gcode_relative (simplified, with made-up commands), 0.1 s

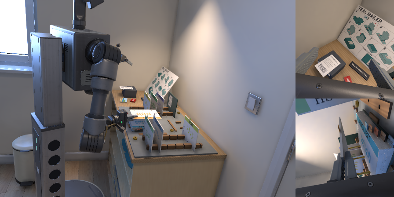R 347 -163 94, 100 -8 0, 0 0 -100, 4. L 584 342 320, 85 20 -49, 24 -97 2, 110. Base. Camera -417 -1123 652, 62 71 -33, 77 -62 12

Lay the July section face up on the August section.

T1 G91 G1 X-0.3 Y-0.2 Z-3.7 A0.0 B0.0 C0.0 S0.0
